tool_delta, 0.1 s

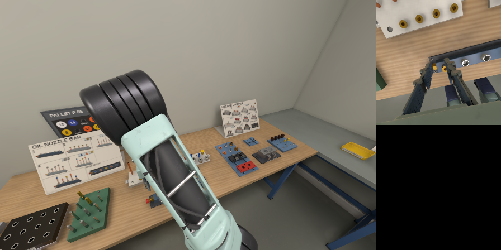R -186 638 377, 0 100 0, 93 0 38, 33. Base. Camera 740, 0 55 83, 100 0 0

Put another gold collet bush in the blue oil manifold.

R547474503500500500500 B500500500
